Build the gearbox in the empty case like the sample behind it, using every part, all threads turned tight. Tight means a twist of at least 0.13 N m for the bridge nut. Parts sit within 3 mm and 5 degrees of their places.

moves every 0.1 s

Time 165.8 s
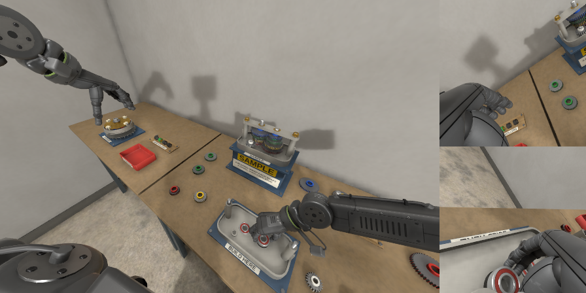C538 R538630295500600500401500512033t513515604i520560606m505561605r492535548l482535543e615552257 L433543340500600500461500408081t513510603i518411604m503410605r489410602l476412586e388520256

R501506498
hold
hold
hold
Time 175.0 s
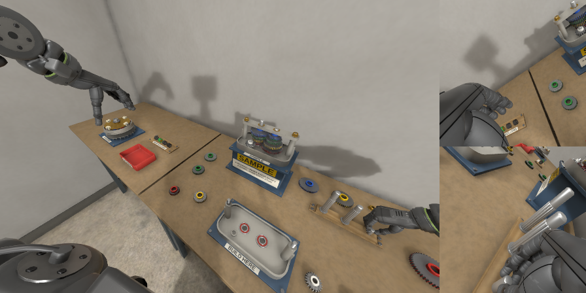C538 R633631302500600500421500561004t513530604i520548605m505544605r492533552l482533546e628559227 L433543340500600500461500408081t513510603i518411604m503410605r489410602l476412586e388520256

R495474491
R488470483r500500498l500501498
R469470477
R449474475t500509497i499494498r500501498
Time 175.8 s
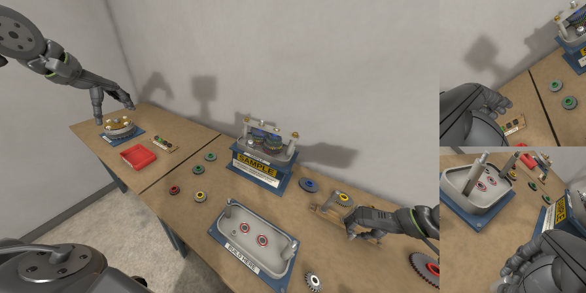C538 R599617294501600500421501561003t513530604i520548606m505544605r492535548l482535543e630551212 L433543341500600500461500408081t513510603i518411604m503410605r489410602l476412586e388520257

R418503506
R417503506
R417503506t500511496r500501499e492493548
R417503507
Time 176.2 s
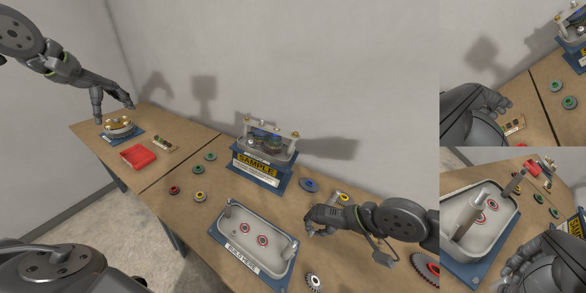C538 R570618296501600499421501561003t513530604i520548605m505544605r491535547l482535543e629547225 L433543341500600500461500408081t513510603i518411604m503410605r489410602l476412586e388520257

R416503507
R416503507
R417504506
R419503506
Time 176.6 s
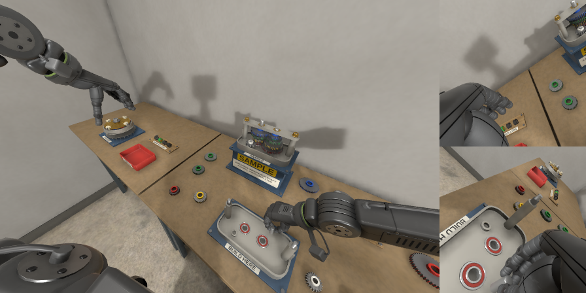C538 R541620299501600499420501561003t513530604i520548605m505544605r491536547l482535543e620546248 L433543341500600500461500408081t513510603i518411604m503410605r489410602l476412586e388520256

R426503506
R436502505
R452502503
R466501502
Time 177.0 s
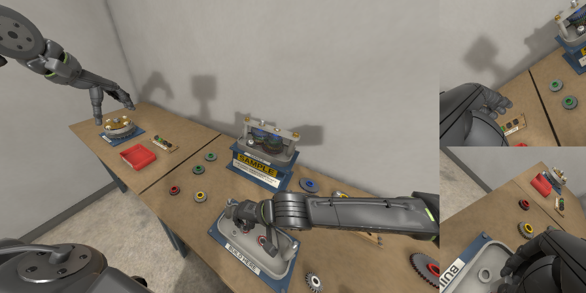C538 R520621301501600499420501561003t513530604i520548605m505544605r491536547l482535543e608552265 L433543340500600500461500408081t513510603i518411604m503410605r489410602l476412586e389520256

R480500501
R489500500
R495500499
hold
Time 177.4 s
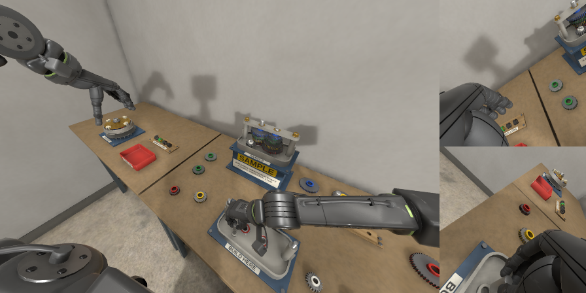C538 R516621302500600500420500561003t513530604i520548605m505544605r491536547l482535543e604554269 L433543340500600500461500408081t513510603i518411604m503410605r489410602l476412586e388520256

hold
hold
Rt499510497m500495497
hold
hold
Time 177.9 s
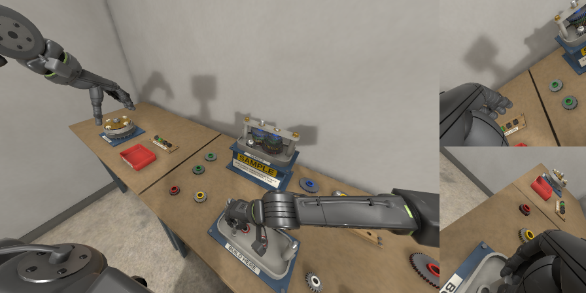C538 R515621302500600500420500561003t513530604i520548605m505543605r491536547l482535543e603554269 L433543340500600500461500408081t513510603i518411604m503410605r489410602l476412586e388520256

hold
R502499499
hold
hold
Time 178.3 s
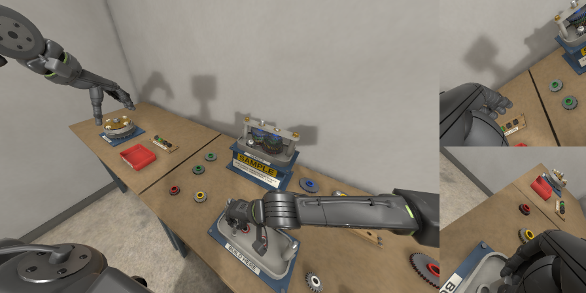C538 R516621302500600500421500561003t513529604i520548605m505543605r491536547l482535543e604554269 L433543340500600500461500408081t513510603i518411604m503410605r489410602l476412586e388520256

R500500498
hold
R500502498e499500501
R501507498e499503502
R501510498e498504501
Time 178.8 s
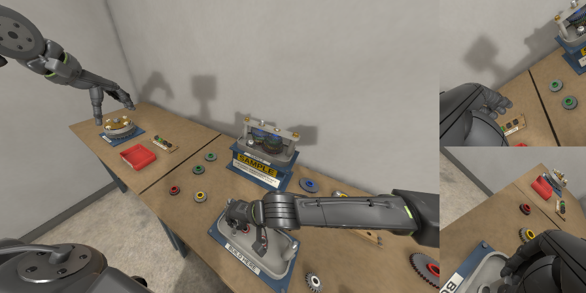C538 R516622301500600500420500561003t513529604i520548605m505543605r491536547l482535543e604555269 L433544340500600500461500408081t513510603i518411604m503410605r489410602l476412586e388520256

R501511498e498508501
R501509498
R501508498501500500500
R501506498
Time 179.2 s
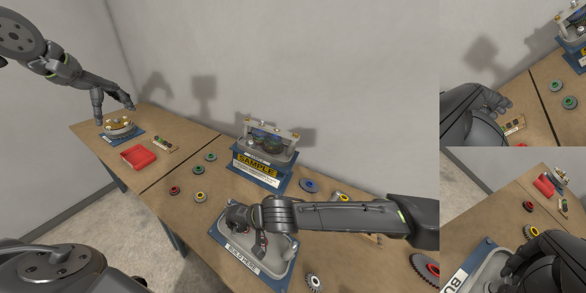C538 R516626301500600500420500561003t513529604i520548605m505543605r491536547l482535543e603558269 L433544340500600500461500408081t513510603i518411604m503410605r489410602l476412586e388520256

R500505498
R500503498
hold
hold
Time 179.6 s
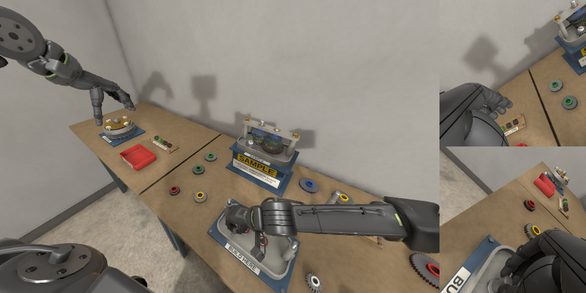C538 R516627301500600501420500561003t513529604i520548605m505543605r491536547l482535543e603559269 L433544340500600500461500408081t513510603i518411604m503410605r489410602l476412586e388520256

Rt500509497i499495498m500496498
R501499499t500503499i500498499m500499499
R501498499t500499500i500501500m500501500
R501497499t500499500i500501500m500501500
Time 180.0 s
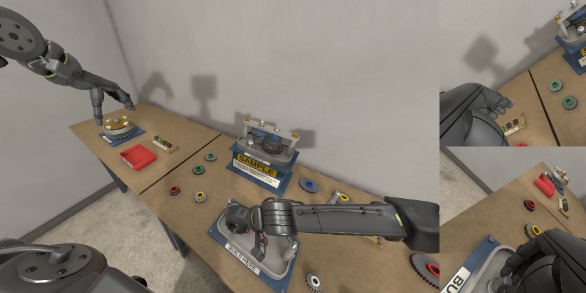C538 R516627301500600501420500561005t513528605i520548605m505544605r491536547l482535543e603559269 L433544340500600500461500408081t513510603i518411604m503410605r489410602l476412586e388520256

R501492499t500498500i500502500m500502500
R503486498t500498500i500502500m500503500
R514483497500499500500t500495500i500506500m500508500r500499501l500500501
R528483495t500490500i500511500m500514500r500498503
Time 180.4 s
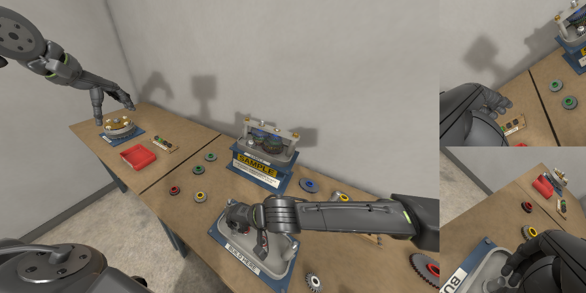C538 R517623301500600501420500560012t513526605i520552605m505548605r491536547l482535543e605556268 L433544340500600500461500408081t513510603i518411604m503410605r489410602l476412586e389520256

R546483493500497500500t500486500i500516500m500518500r500499505l500498504
R560482490500497500500t500483500i500518501m500519501r500499504l500499503e535468455
R569481489500496500500i500512500m500514500l501499505e536467445
R573480489500496500500r500500502l501499503e534475438
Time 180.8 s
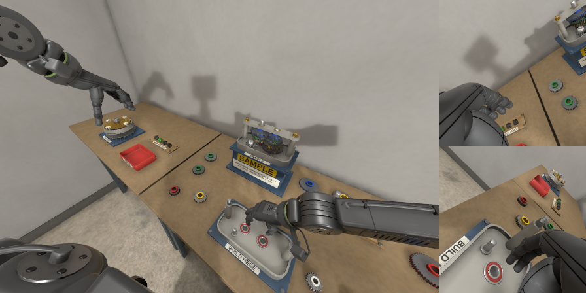C538 R537617298500600501418500557049t513509605i520571606m505570605r492534552l482534547e617545252 L433543340500600500461500408081t513510603i518411604m503410605r489410602l476412586e388520256

R574480488499496500500
R573483486499496500500m500501500r500500502l500500501
R570491479499495500500r500500502l500500501
R563501470500494500500l500500501
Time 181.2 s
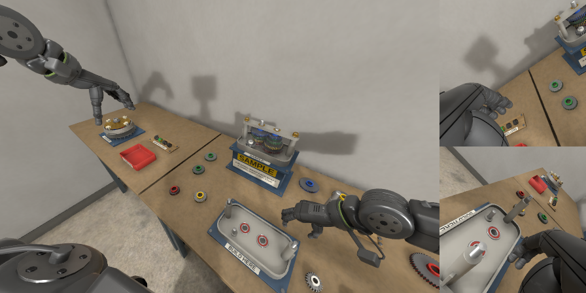C538 R563611294500600501415499553054t513506605i520572605m505573605r492534554l482533549e628545228 L433543341500600500461500408081t513510603i518411604m503410605r489410602l476412586e388520257

R547516459500494500500
R529529452499495499500e505519448
R510535453499496499500
R498533460499496499500
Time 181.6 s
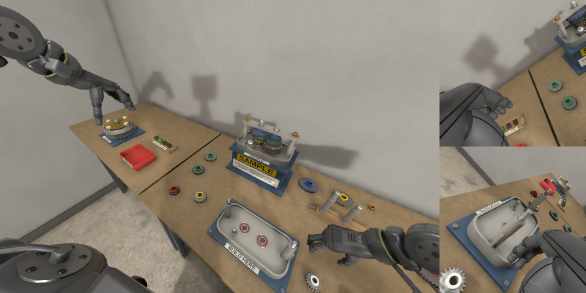C538 R575619279500600501412499548054t513506605i520572605m505573605r492534555l482533550e630553208 L433544341500600500461500408081t513510603i518411604m503410605r489410602l476412586e388520257

R493526470
R494518480
R496511488500499500500
R497506493
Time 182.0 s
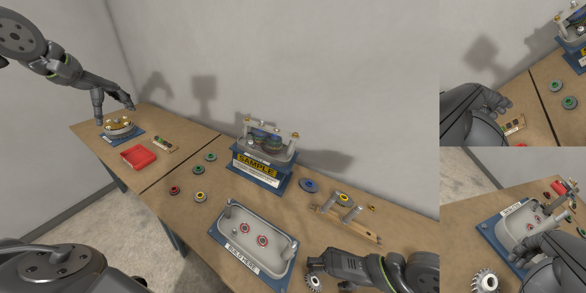C538 R573627271500600501411500546054t513506605i520572605m505573605r492534555l482533550e630556203 L433544341500600500461500408081t513510603i518411604m503410605r489410602l476412586e388520257

hold
hold
R500500498
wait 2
R498495500
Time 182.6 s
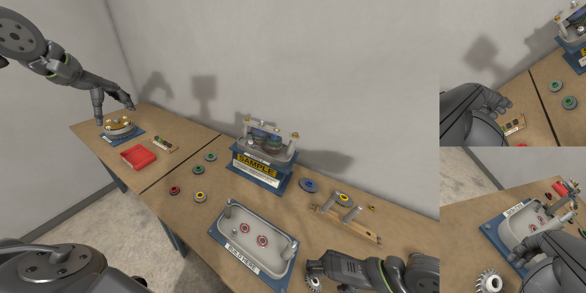C538 R573628270500600501411500545054t513506605i520572605m505573605r492534555l482533550e630556203 L433544341500600500461500408081t513510603i518411604m503410605r489410602l476412586e388520257

R496494501
R494504502499500500500
R494517502e500508513
R496524502e501512511
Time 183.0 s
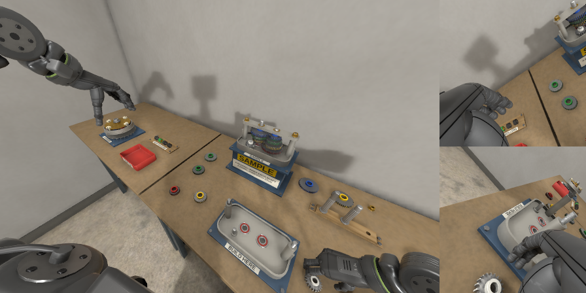C538 R571629271500600500411500545054t513506605i520572605m505573605r492534555l482533550e631556206 L433544341500600500461500408081t513510603i518411604m503410605r489410602l476412586e388520257

R498522501
R499519500
R499516498
R499512498
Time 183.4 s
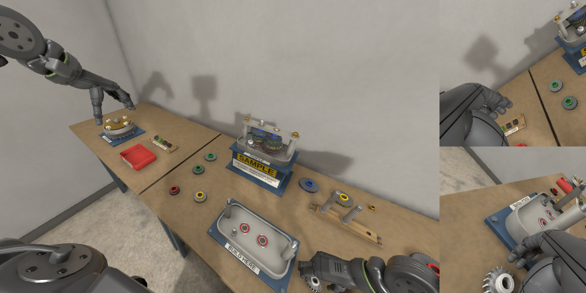C538 R570637271500600500411500545054t513506605i520572605m505573605r492534555l482533550e630560209 L433543341500600500461500408081t513510603i518411604m503410605r489410602l476412586e388520257

R500508499
hold
hold
R500500499
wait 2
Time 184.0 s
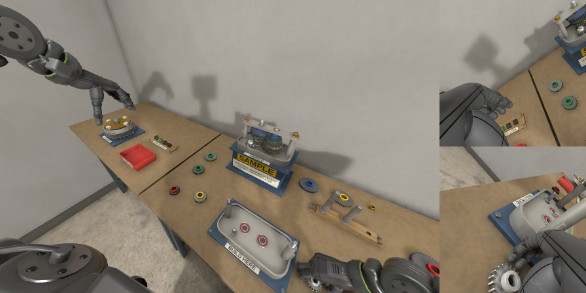C538 R570639271500600500411500545054t513506605i520572605m505573605r492534555l482533550e630560210 L433543341500600500461500408081t513510603i518411604m503410605r489410602l476412586e388520257

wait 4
R499500499t500505500i500494500m500495500
hold
Ri500495500m500495500
R500499499t500504500i500495500m500495500
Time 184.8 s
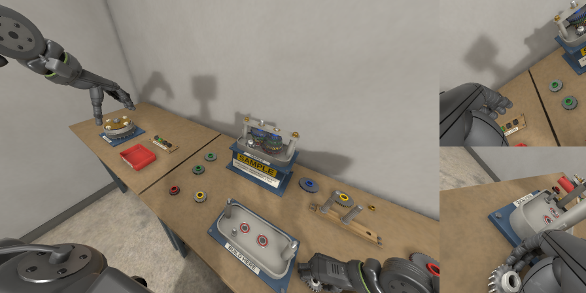C538 R570639271500600500411500545044t513510605i520567605m505568605r492534555l482533550e630560210 L433543341500600500461500408081t513510603i518411604m503410605r489410602l476412586e388520257

Rt500504500i500495500m500495500
Rt500504500i500495500m500495500
Rt500504500i500495500m500495500
Rt500504500i500496500m500495500
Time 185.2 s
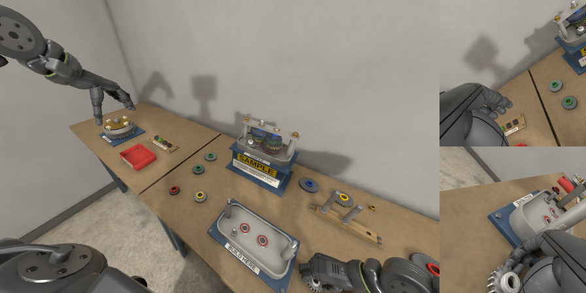C538 R570639271500600500411500545035t513514605i520561605m505562605r492534555l482533550e630560210 L433543341500600500461500408081t513510603i518411604m503410605r489410602l476412586e388520257

Rt500501500i499500500m500499500
Rt500506499i499499500m500498499
Rt501512498i499496499m500496498r500500498l500500498
Rt501515497i500494499m500494498l501500498
R500499499t501513498r500500498
